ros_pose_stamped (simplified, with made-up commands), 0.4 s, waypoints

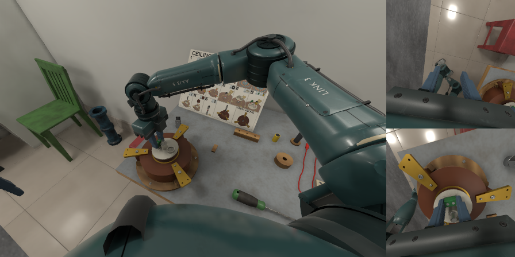R 456 -10 109, -4 -3 -100, 70 -71 0, 25. L 330 330 182, 1 0 -100, 71 -70 0, 46. Base. Head -18 46. Camera 105 -25 511, 66 -22 -72, -32 -95 0
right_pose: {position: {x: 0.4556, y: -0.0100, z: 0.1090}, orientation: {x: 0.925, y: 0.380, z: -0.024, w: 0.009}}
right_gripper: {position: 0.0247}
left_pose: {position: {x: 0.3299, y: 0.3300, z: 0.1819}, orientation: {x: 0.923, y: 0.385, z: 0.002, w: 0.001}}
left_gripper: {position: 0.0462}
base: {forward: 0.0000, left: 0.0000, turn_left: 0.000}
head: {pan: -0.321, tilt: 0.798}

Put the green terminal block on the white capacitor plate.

right_pose: {position: {x: 0.4556, y: -0.0103, z: 0.1091}, orientation: {x: 0.925, y: 0.380, z: -0.028, w: 0.009}}
right_gripper: {position: 0.0397}
left_pose: {position: {x: 0.3302, y: 0.3298, z: 0.1822}, orientation: {x: 0.923, y: 0.385, z: 0.002, w: 0.001}}
